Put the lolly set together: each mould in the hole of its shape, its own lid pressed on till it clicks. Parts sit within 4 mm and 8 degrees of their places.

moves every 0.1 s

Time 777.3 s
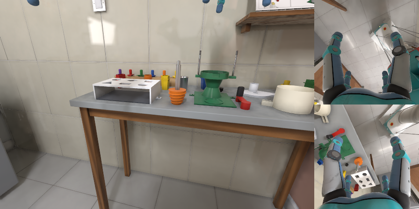C520 R547473346500600500401500486126t500427623i572500623m500572623r428500623e595431294 L454480302500600500599500515126t500573623i573500623m500427623r427500623e391439269 E491520

R500498499 L500499499
R500495499e502507505 L500495499e500502502
R500488498e504514511 L500488499e500503506
R501480498e503514514 L501480499e501500507
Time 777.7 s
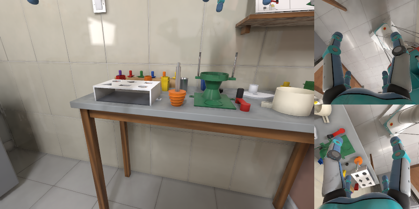C520 R547472346501600500401500486126t500427623i572500623m500572623r428500623e596437296 L454480302500600500599500515126t500573623i573500623m500427623r427500623e391442271 E491520

R501475499e499509513 L501475499501500500500e502495506
R500474499e496506511 L500474498e503492505
R500477499e494504510 L500477499e502492505
R500483500e497499506 L500482500e502493505
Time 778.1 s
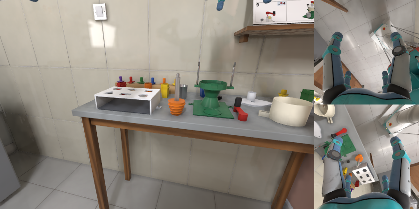C520 R547472346500600500401500486126t500427623i572500623m500572623r428500623e595449301 L454479302500600501599500515126t500573623i573500623m500427623r427500623e392449273 E491520

R500491500 L500491500e501499504
R500497499 Le501503503
L500500499499500500500
hold
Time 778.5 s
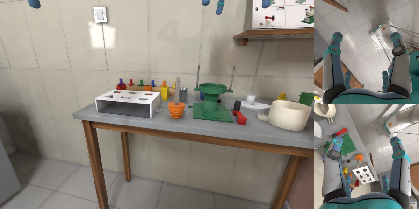C520 R547474346501600499401501486126t500427623i572500623m500572623r428500623e594451302 L454481302500600500599500515126t500573623i573500623m500427623r427500623e392452274 E491520

hold
E499500
E485499
L500498499 E458498
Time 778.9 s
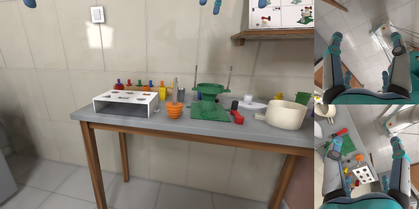C520 R543474347501600500401501483126t500427623i572500623m500572623r428500623e592451305 L452481301500600500598500518126t500573623i573500623m500427623r427500623e391452271 E490520

E426496
E402495
E398495
E416496
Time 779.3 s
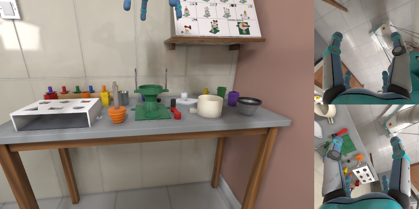C519 R494474354501600500415501447126t500427623i572500623m500572623r428500623e556451334 L428481277501600500584500554126t500573623i573500623m500427623r427500623e383452226 E467519

hold
hold
hold
hold
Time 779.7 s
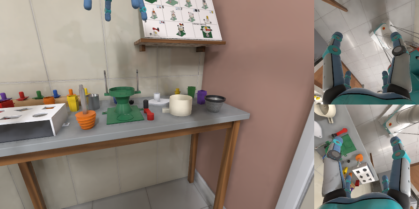C519 R479474353501600500422501437126t500427623i572500623m500572623r428500623e543451340 L422481268501600500577500564126t500573623i573500623m500427623r427500623e384452212 E460518

hold
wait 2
B500500502
B503500511
B507500528
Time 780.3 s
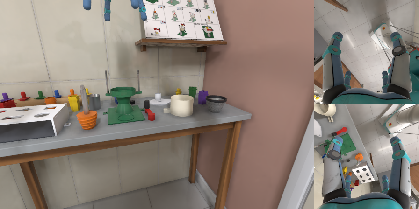C519 R479474353501600500423500437126t500427623i572500623m500572623r428500623e544451339 L422481267500600500577500564126t500573623i573500623m500427623r427500623e384452212 E460518

R499499500 L499499499 B511501545
R498499500 B513502557
R498499500 B515504563
R499499499 L500499499 B517506562
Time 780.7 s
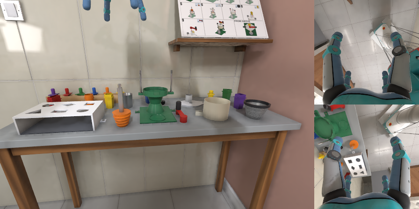C519 R478474353501600500423500437126t500427623i572500623m500572623r428500623e546451338 L422481267500600500577500564126t500573623i573500623m500427623r427500623e384452215 E460518

B516509553
B514511538
R503498500 B511513525
L502498499 B508515510
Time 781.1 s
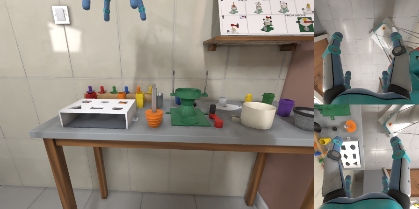C519 R478474353501600500423501437126t500427623i572500623m500572623r428500623e542451339 L422481267501600500577500564126t500573623i573500623m500427623r427500623e384452211 E460518

R503498500 L502499500 B505516498
L503498500 B508516494
B516516491
B527516480
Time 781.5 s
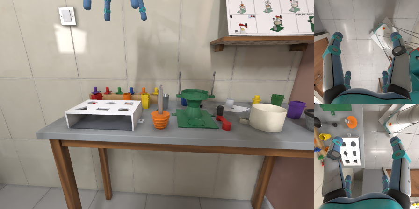C518 R479474353500600500423501437126t500427623i572500623m500572623r428500623e542451341 L422481267500600500577500564126t500573623i573500623m500427623r427500623e383452212 E460518

R498501502 B537515470
B546514464
B553512458
R501498499 B559510455
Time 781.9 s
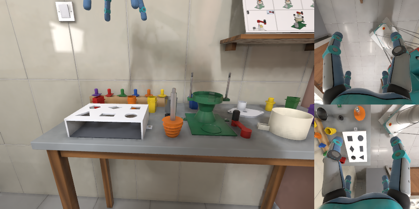C519 R479474353501600500423501437126t500427623i572500623m500572623r428500623e544451338 L422481267500600500577500564126t500573623i573500623m500427623r427500623e386452209 E460518

B564508453
B568506452
B569503452
B568501453
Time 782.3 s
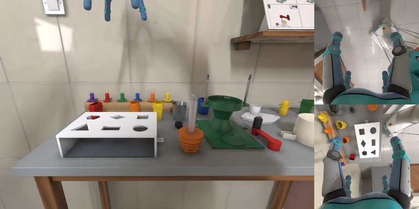C519 R479474353501600500423501437126t500427623i572500623m500572623r428500623e544451337 L422481267501600500577500564126t500573623i573500623m500427623r427500623e387452207 E460518

R503498499 L502498499 B566499457
B562498463
B555496470
R501498498 B548495476
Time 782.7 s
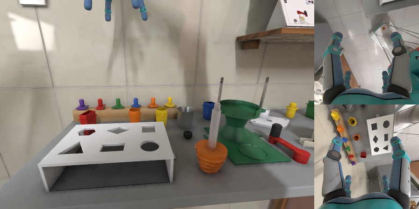C519 R479474353501600500423501437126t500427623i572500623m500572623r428500623e544451338 L422481267501600500577500564126t500573623i573500623m500427623r427500623e386452208 E460518

B538494485
R500497498 B528494495
R501497497 L502498497 B517493505
hold
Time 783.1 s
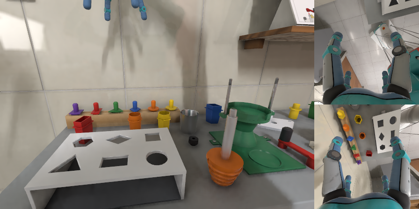C519 R479474353501600500423501437126t500427623i572500623m500572623r428500623e544451339 L423481267501600500577500564126t500573623i573500623m500427623r427500623e384452211 E460518

hold
hold
hold
hold
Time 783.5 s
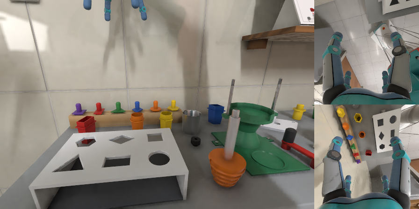C519 R479474353501600500423501437126t500427623i572500623m500572623r428500623e542451340 L423481267500600500577500564126t500573623i573500623m500427623r427500623e384452212 E460518

hold
hold
B500500500
E488504
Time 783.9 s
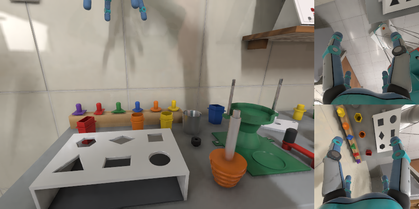C519 R479474353501600500423501437126t500427623i572500623m500572623r428500623e542451340 L422481267500600500577500564126t500573623i573500623m500427623r427500623e384452211 E460518

E466514
E443524
E436528
E451521
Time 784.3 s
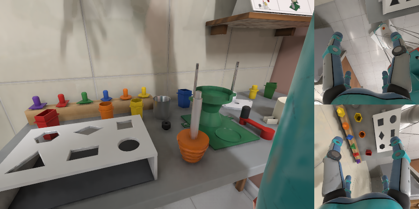C524 R452472345501600500438501421126t500427623i572500623m500572623r428500623e517449346 L416479250500600500561500579126t500573623i573500623m500427623r427500623e390450187 E448524

hold
hold
hold
hold
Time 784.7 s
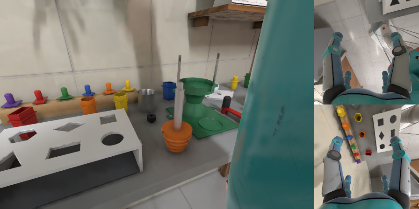C525 R445471342501600500443501418126t500427623i572500623m500572623r428500623e510449347 L415479244501600500556500583126t500573623i573500623m500427623r427500623e393450180 E444525

hold
hold
R502509501t500502500i498500500m500498500r502500500e504501503
R503520503500499500500t500511500i489500500m500489500r511500500e510502506
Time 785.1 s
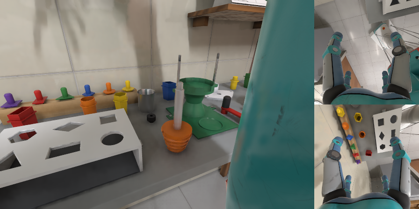C525 R445473342501600500443501418126t500428623i572500623m500572623r428500623e511449348 L415479244501600500556500583126t500573623i573500623m500427623r427500623e393450180 E444525

R504533506500498500500t500512500i488500500m500488500r512500500e516505509
R505541508500498501500t500510499i490500499m500490499r510500499e516511511
R505546508500498501500t500507499i490500499m500490499r510500499e513518511
R505548508500498500500t500506500i489500500m500489500r511500500
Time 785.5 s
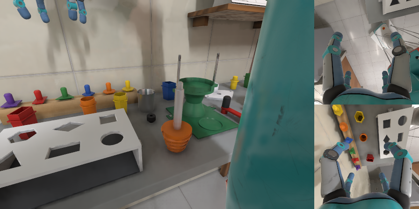C525 R447490345500600500446500416102t500442623i557500623m500557623r443500623e517453352 L415479244501600500556500583126t500573623i573500623m500427623r427500623e393450180 E444525

R505549508500498500500t500505500i488500500m500488500r512500500
R505549508t500506500i488500500m500488500r512500500
R505548508500498501500t500507500i488500500m500488500r512500500
R505547507t500508500i488500500m500488500r512500500
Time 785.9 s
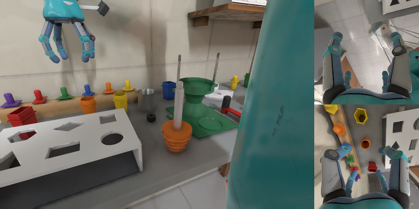C525 R449515349500600500448500414078t500451623i542500623m500542623r458500623e520464355 L415479244501600500556500583126t500573623i573500623m500427623r427500623e393450180 E444525

R505541506500499500500t500509500i495500500m500495500r505500500
R504534505500499500500t500509500i495500500m500495500r505500500
R502525503t500511500i496500500m500496500r504500500
R502517502500499500500t500508499i485500497m500485497r515500497
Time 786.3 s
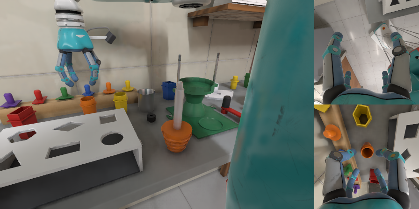C525 R450529351500600500449500414059t500463623i535500623m500535623r465500623e522471356 L415479244501600500556500583126t500573623i573500623m500427623r427500623e393450180 E444525

R501507501t500502500i498500500m500498500r502500500
R501501500t500507499i492500498m500492498r508500498
Rt500501500i505500501m500505501r495500501
hold
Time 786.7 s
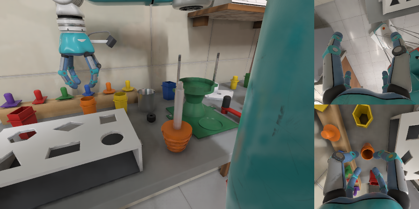C525 R450530352500600500450500413050t500467622i530500622m500530622r470500622e522473356 L415479244501600500556500583126t500573623i573500623m500427623r427500623e393450180 E444525

hold
hold
hold
hold
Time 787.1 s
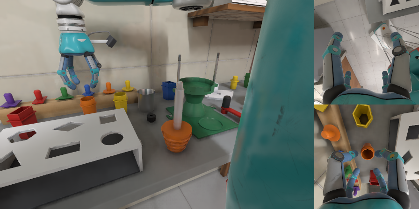C525 R450530352500600500450500413054t500466623i534500623m500534623r466500623e522473356 L415479244501600500556500583126t500573623i573500623m500427623r427500623e393450180 E444525

hold
hold
hold
hold
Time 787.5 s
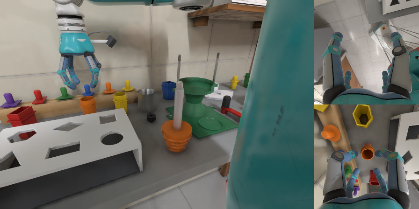C525 R450530352500600500450500413055t500466623i534500623m500534623r466500623e522473356 L415479244501600500556500583126t500573623i573500623m500427623r427500623e393450180 E444525

hold
hold
hold
R501498499
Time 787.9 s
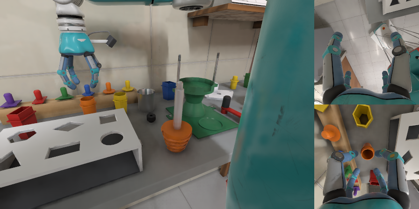C525 R450530352500600500450500413055t500466623i534500623m500534623r466500623e522473356 L415479244501600500556500583126t500573623i573500623m500427623r427500623e393450180 E444525

hold
hold
hold
R501507499
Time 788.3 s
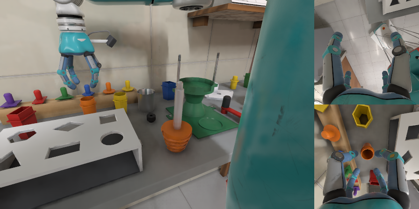C525 R450530352500600500450500413055t500466623i534500623m500534623r466500623e522473356 L415479244501600500556500583126t500573623i573500623m500427623r427500623e393450180 E444525

R501516498501501500500
R500522497
R500523497500501501500
R500520499
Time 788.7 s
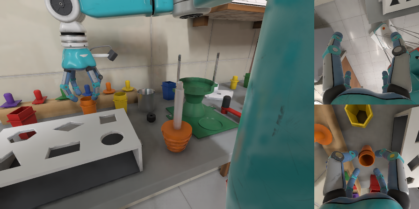C525 R450540351500600500449500414055t500466623i534500623m500534623r466500623e522477356 L415479244501600500556500583126t500573623i573500623m500427623r427500623e393450180 E444525

R501514499500501500500
R501506499
hold
R501499500
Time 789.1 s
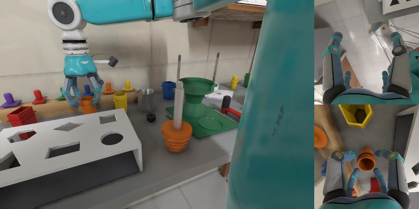C525 R450543351500600500448500414055t500466623i534500623m500534623r466500623e522479356 L415479244501600500556500583126t500573623i573500623m500427623r427500623e393450180 E444525

Rt500504500i495500500m500495500r505500500
hold
Rt500504501i495500500m500495500r505500500
Rt500504501i495500500m500495500r505500500
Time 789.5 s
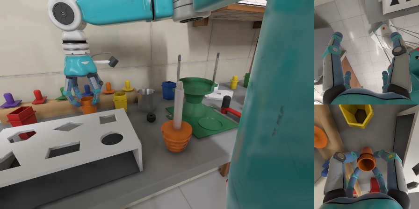C525 R450543351500600500448500414045t500470623i529500623m500529623r471500623e522479356 L415479244501600500556500583126t500573623i573500623m500427623r427500623e393450180 E444525

Rt500504500i495500500m500495500r505500500
Rt500505500i495500500m500495500r505500500
Rt500505500i495500500m500495500r505500500
Rt500505500i500500499m500498500r501500500
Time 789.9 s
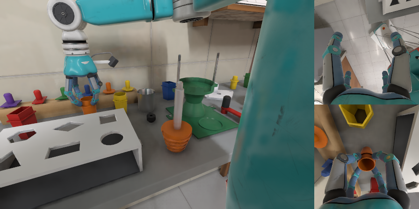C525 R450543351500600500448500414037t500474623i525500623m500525623r475500623e522479356 L415479244501600500556500583126t500573623i573500623m500427623r427500623e393450180 E444525

Rt500502499i496500499m500496499r504500499
Rt500505497i490500496m500491496r509500496
Rt500509496i485500495m500486494r514500494
Rm500486494r514500494
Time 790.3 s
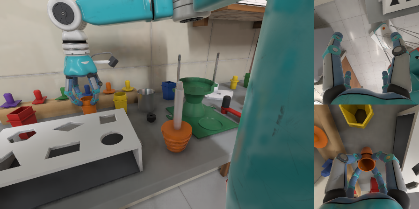C525 R450543351500600500448500414035t500476623i524500623m500524623r476500623e522479356 L415479244501600500556500583126t500573623i573500623m500427623r427500623e393450180 E444525

R500493500m500487495r513500495
R500485500i487500495
R501476499
R501469499
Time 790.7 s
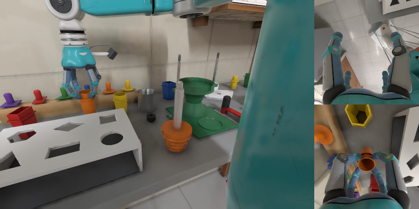C525 R450536351500600500448500414035t500476623i524500623m500524623r476500623e522477356 L415479244501600500556500583126t500573623i573500623m500427623r427500623e393450180 E444525

R501466499
R501466499
R501471499
R500477500
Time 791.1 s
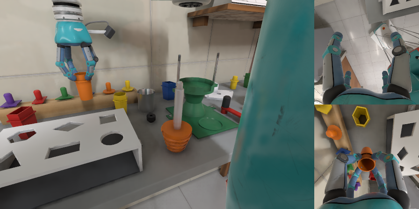C525 R450523351500600500448500414035t500476623i524500623m500524623r476500623e522471356 L415479244501600500556500583126t500573623i573500623m500427623r427500623e393450180 E444525

R501485500
hold
R501497499
hold
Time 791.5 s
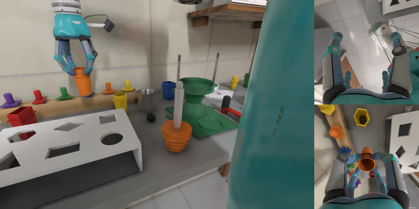C525 R450521351500600500448500414035t500476623i524500623m500524623r476500623e522469356 L415479244501600500556500583126t500573623i573500623m500427623r427500623e393450180 E444525

hold
R508496491
R516494480e512492504
R524492469
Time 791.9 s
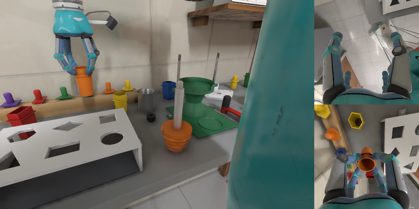C525 R453520347500600500448500414035t500476623i524500623m500524623r476500623e525468357 L415478244501600500556500583126t500573623i573500623m500427623r427500623e393449180 E444525

R529492461
R532492456
R533494455
R534496455
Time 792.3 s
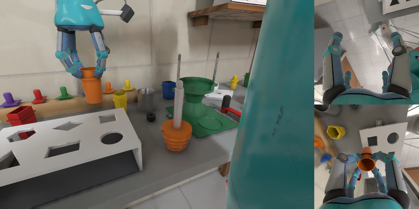C525 R467517327499600501448500415035t500476623i524500623m500524623r476500623e532465358 L415478244501600500556500583126t500573623i573500623m500427623r427500623e393449180 E444525

R533499456499500499500
R530502460
R524505466
R517508476
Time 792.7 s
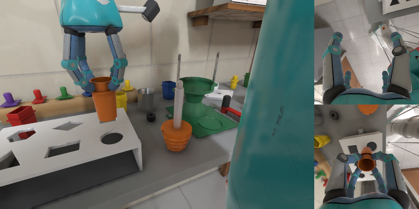C525 R479518310500600500448500415035t500476623i524500623m500524623r476500623e533465359 L415478244501600500556500583126t500573623i573500623m500427623r427500623e393449180 E444525

R511509486
R505506494
hold
hold
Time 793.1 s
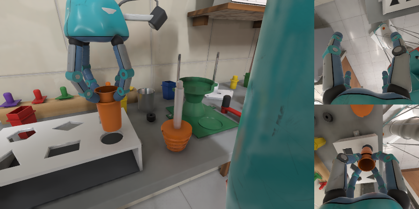C525 R481521308500600500448500415035t500476623i524500623m500524623r476500623e532466359 L415478244501600500556500583126t500573623i573500623m500427623r427500623e393449180 E444525

hold
hold
R500508498
R499517496
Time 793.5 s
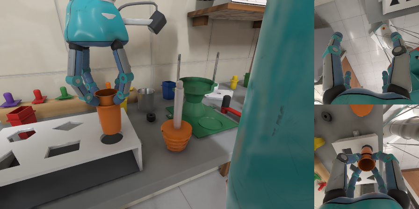C525 R480524308500600500448500414035t500476623i524500623m500524623r476500623e532467359 L415478244500600500556500583126t500573623i573500623m500427623r427500623e393449180 E444525

R499524497
R499525499e496512499
R500522500
R501517500
